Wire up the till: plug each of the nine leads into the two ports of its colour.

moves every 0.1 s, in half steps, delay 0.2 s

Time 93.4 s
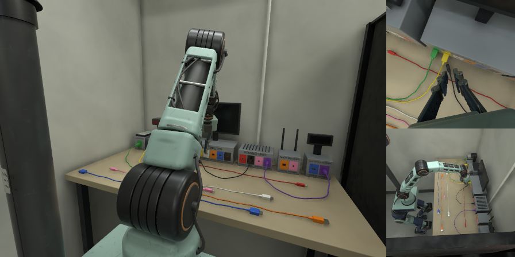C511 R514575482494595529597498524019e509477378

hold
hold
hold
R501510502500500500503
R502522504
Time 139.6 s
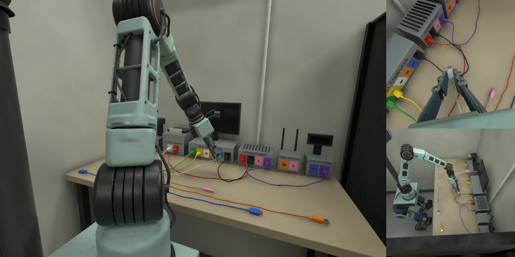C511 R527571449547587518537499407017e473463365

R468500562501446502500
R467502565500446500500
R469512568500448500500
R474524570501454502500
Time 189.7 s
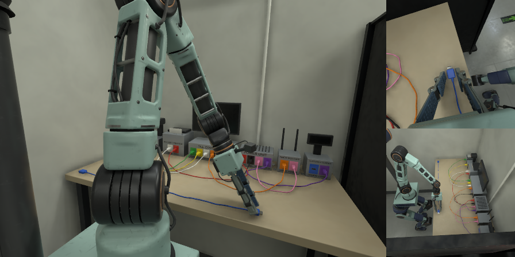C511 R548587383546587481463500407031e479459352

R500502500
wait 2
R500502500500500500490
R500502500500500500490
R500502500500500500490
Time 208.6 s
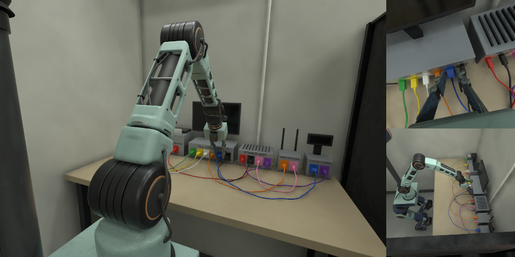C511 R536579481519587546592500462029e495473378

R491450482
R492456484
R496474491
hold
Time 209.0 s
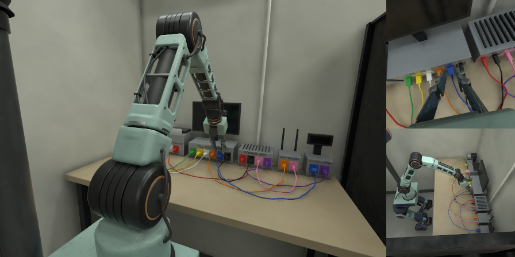C511 R535571478520586546592500462029e494470374

hold
hold
hold
R494484483500500500540
R487464464500500500540
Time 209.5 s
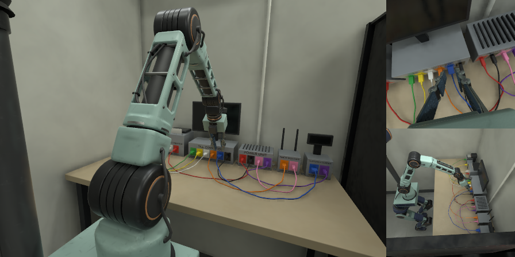C511 R534569478519587546592500462029e493469372

R477442442500500500540
R471432432500500500540
R471428425500500500540
R471428425498500501527
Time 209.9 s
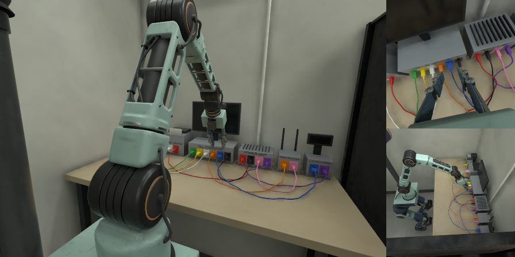C511 R531562470520586546592500462049e489464363

R474438437
R480452450
R486468467
R492480479
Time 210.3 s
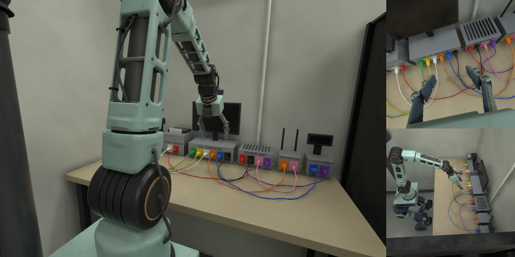C511 R526548457520586547592500462089e482458345

R496492491
hold
hold
R501500502
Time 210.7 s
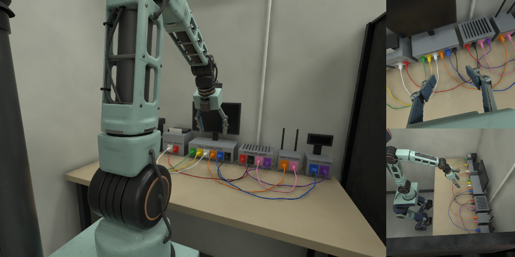C511 R523542450520587546592500462089e479457339

hold
hold
R495506509500500500460
R486516522500500500460
R473530540500500500460
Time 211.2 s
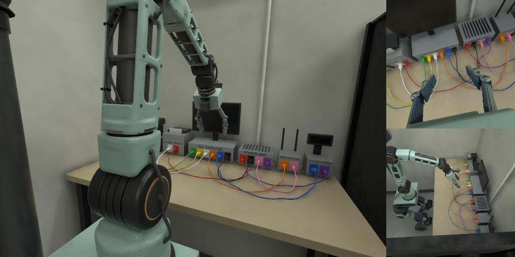C511 R523542450519587546592500462090e479457339

R463542556500500500460
R454556571500500500460
R449560578
R448562581
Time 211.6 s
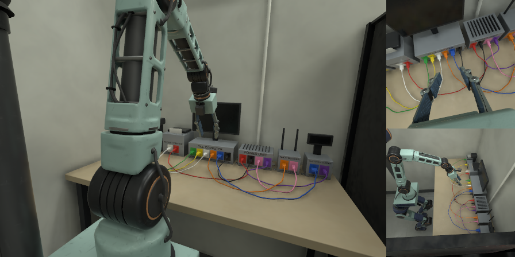C511 R518548458519587546592500462050e481458346

R452560579
R471550574
R490534562
R503520543
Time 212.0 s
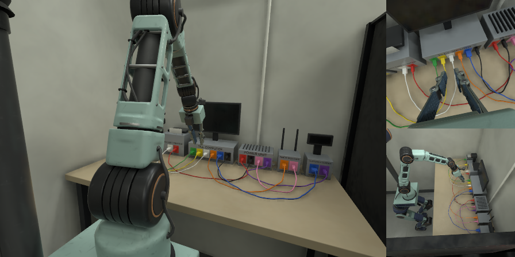C511 R507561475519587545592500462024e483463364

R507512528
R505504511
hold
hold
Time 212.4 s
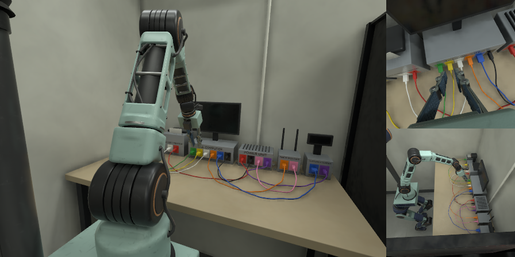C511 R507567485519587545592500461024e483469374

hold
R504508509
R507520519
R510534524
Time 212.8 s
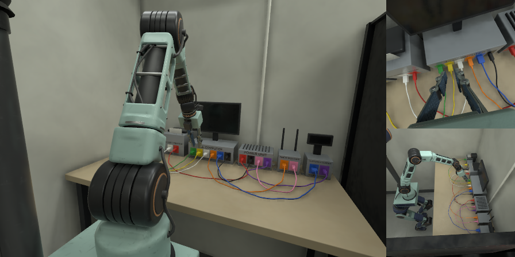C511 R507567486519587546592500462024e484469375

R509540527
R508540521
R505534515
R502522508
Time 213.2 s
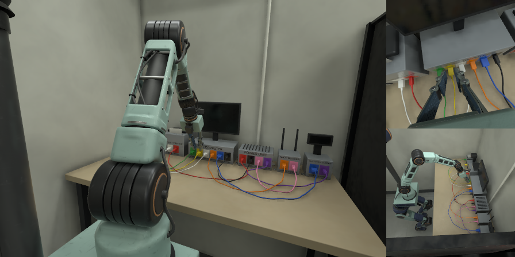C511 R509573491519587546592500461024e485473381

R500516504
hold
hold
hold
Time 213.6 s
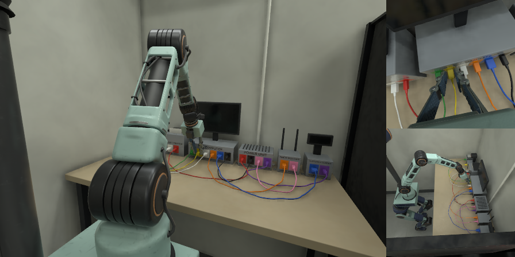C511 R509579493519587546592500462024e485475384

R500500500502500499476
hold
R499500498500500500500
R500498500
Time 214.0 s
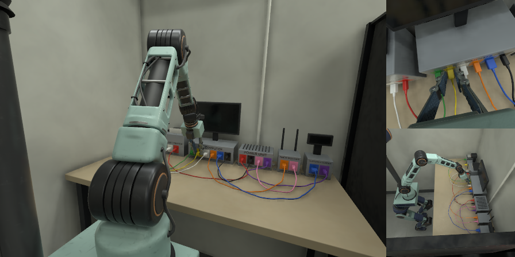C511 R509579493519586546592500462022e485475384

hold
hold
hold
hold
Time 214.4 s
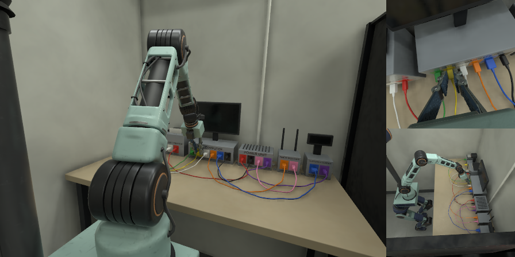C511 R510579493519587546592500461017e485475384

R502498504
R504498509
R506498513502500499500
R508498516505500497500
R510496520
